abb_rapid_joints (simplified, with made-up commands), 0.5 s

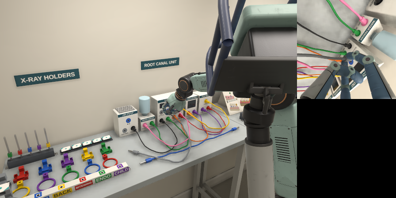R joints -8 -3 94 -11 39 13, 585 47 114, 60 -1 -80, 80 0 60, 19, tips 0 28 101, 12 1 145, -13 1 145. Torso joints 20. Base. Camera -197 583 553, 83 -44 -36, -47 -88 -2
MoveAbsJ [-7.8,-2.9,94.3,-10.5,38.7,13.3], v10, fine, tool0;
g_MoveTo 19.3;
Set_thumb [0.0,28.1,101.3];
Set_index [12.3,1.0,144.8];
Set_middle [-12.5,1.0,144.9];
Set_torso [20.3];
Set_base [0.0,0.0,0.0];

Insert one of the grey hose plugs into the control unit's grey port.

MoveAbsJ [-8.1,-0.6,95.5,-12.4,33.8,15.4], v60, fine, tool0;
g_MoveTo 4.8;
Set_thumb [0.0,28.8,102.0];
Set_index [-6.3,-1.8,134.6];
Set_middle [5.7,-1.1,136.2];
